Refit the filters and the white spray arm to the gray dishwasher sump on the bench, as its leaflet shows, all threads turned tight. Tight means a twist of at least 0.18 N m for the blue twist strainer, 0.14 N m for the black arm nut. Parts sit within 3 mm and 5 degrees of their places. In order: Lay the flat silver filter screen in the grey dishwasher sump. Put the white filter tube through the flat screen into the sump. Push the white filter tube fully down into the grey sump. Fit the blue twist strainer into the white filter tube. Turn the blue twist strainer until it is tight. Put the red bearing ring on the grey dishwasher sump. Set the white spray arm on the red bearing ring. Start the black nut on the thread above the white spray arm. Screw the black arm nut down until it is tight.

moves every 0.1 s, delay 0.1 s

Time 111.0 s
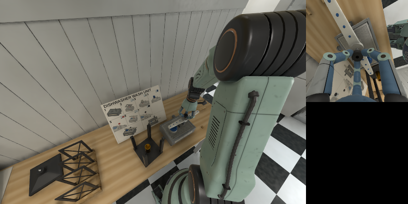C545 R556640356500600500455500411023t500481646i517510646m484510646e543516296

R501504500m514491493
R500504500
R500504500
R500504500
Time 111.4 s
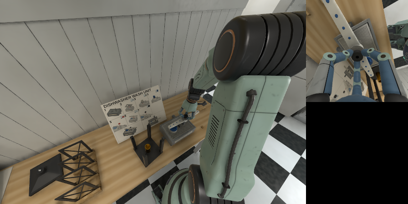C545 R557642356500600500455500411023t500481646i517510646m483510646e544516297

R500504500
R499504500
R500503500
R500500500
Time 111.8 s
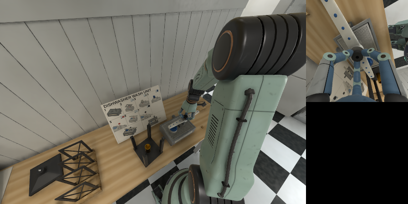C545 R557643356500600500455500411023t500481646i517510646m483510646e544517298

hold
hold
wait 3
R500500500500522500500
R500500500500545500500
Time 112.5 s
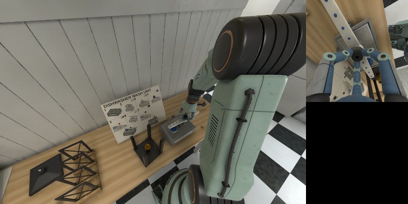C545 R557643356500600500451500413023t500481646i517510646m483510646e544517298

R500500500500554501500
R500500500500556501500
R500500500500556500500
R499500500500555500500
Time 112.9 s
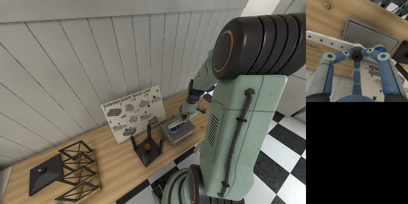C545 R557643356500600500403500475023t500481646i518510646m483510646e544517298

R499500499500555500500i484493492m514492492
R499500499500556501500
R499500500500555501500
R499500500500555500500
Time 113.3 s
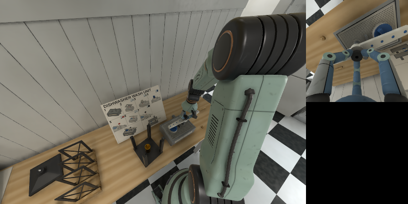C545 R557643356500600500416500553023t500480646i517510646m483509646e544517298

R499500500500556500500
R499500500501555501500
R499500500501555501500
R499500500500556501500i486492493m516493492
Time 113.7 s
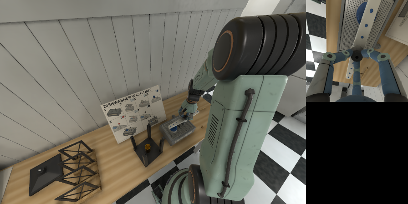C545 R557643356500600500482500598023t500480646i516510645m483509646e544517298

R499500500500556501500
R499500500500556500500
R498500501500556500500
R498500501500556501500
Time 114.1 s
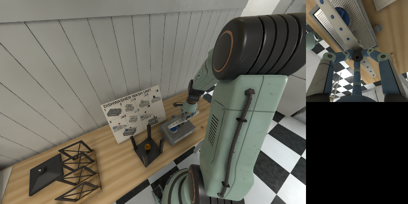C545 R557643356500600500560500580023t500481646i517511646m483510646e544517298

R499500501501555501500
R499500501501555500500
R499500501500556500500
R499500501500556501500
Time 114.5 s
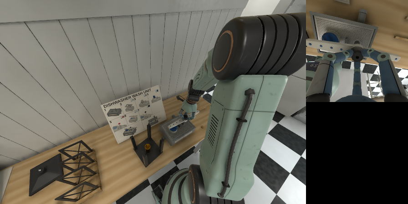C545 R557643356500600500600500510023t500482646i517511646m483511646e544517298

R500500501501556501500
R500500501501555500500
R499500501500555500500
R500500501500555501500
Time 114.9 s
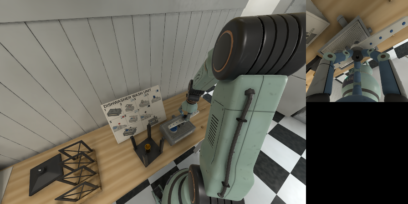C545 R557643356500600500574500433023t500482646i517511646m483511646e544517298

R500500501500555501500
R500500500500553500500t500508496i488493494m511493494
R500500500500536500500t500503499i496498498m504497498
R500500500500517500500t500499500i501501500m499501500
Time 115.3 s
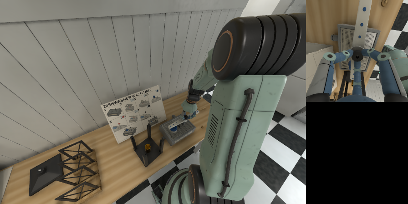C545 R556644356500600500507500400023t500481646i518510646m483511646e544517298

R500500500500503500500t500497500i502502500m497502500
R500500500500492500500t500496500i503502500m496502500
R500500500500473500500
R500500500500455500500t500498500
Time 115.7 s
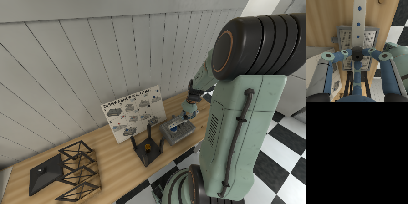C545 R556643356500600500504500400030t500478646i520512646m481513646e544517298

R500500500500447500500t500498500i501501500m498500500
R500500500500445499500t500498500i501500500
R500500500500445499500
R500500500500445500500
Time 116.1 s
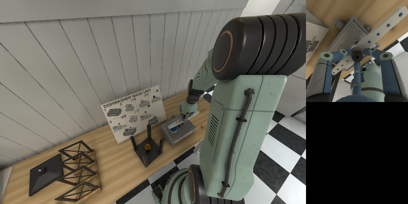C545 R556643356500600500577500436035t500475646i522513646m478513646e544517298

R500500500500444500500t500499501m499500501
R500500500500445500500
R500500500500445500500
R500500500500445499500
